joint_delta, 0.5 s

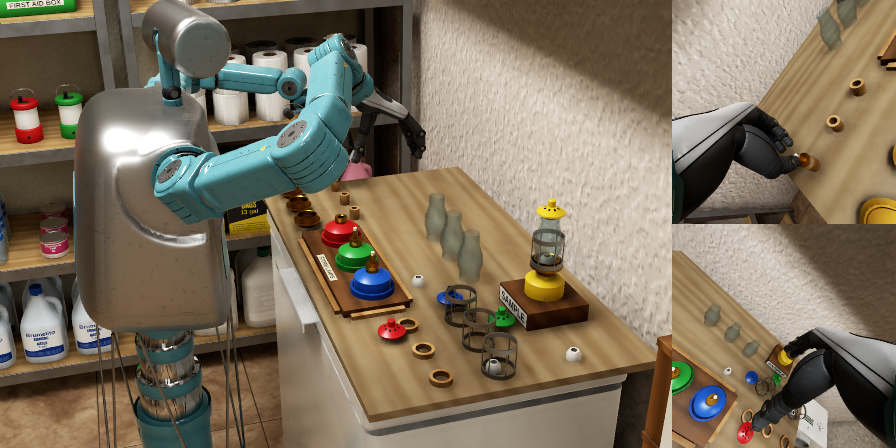R joints 135 51 -91 120 90 -89 69, 445 -193 347, 0 0 -100, 100 0 0, 96, tips 15 -12 123, 21 106 124, 4 106 125. L joints 85 82 -83 106 83 -48 6, 497 395 109, 0 0 -100, -94 35 0, 16, tips 16 -31 124, 21 -62 125, 4 -62 125. Torso joints 295. Base. Camera -38 -1675 957, 22 87 -44, 97 -26 -2

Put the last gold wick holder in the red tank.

Rt500500500i500500500m500500500 L525492422492479548517493t499497500i500503500m500501500 B500500500
